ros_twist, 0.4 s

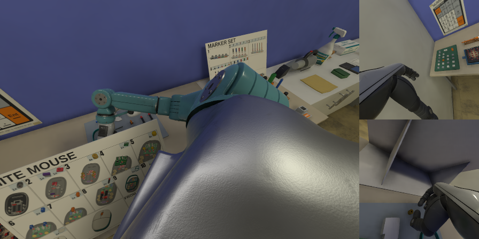R 430 -229 856, 0 0 -100, -19 98 0, 5, tips 18 32 106, 18 61 108, 7 44 74. L 399 459 1183, 0 0 -100, -100 0 0, 96, tips 15 12 123, 21 -106 124, 4 -106 125. Base. Head -69 51. Camera 82 -71 1397, 23 -59 -78, -93 -36 0

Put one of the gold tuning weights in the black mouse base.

right_twist: {linear: {x: -0.003, y: -0.001, z: -0.054}, angular: {x: 0.00, y: 0.00, z: 0.00}}
right_gripper: {position: 0.011}
right_thumb: {thumb_x: 0.000, thumb_y: -0.010, thumb_z: 0.001}
right_index: {index_x: -0.002, index_y: 0.010, index_z: 0.000}
right_middle: {middle_x: 0.000, middle_y: 0.000, middle_z: 0.000}
left_twist: {linear: {x: 0.000, y: 0.000, z: 0.000}, angular: {x: 0.00, y: 0.00, z: 0.00}}
left_gripper: {position: 0.096}
left_thumb: {thumb_x: 0.000, thumb_y: 0.000, thumb_z: 0.000}
left_index: {index_x: 0.000, index_y: 0.000, index_z: 0.000}
left_middle: {middle_x: 0.000, middle_y: 0.000, middle_z: 0.000}
cmd_vel: {linear: {x: 0.000, y: 0.000}, angular: {z: 0.000}}
head: {pan: 0.00, tilt: 0.00}
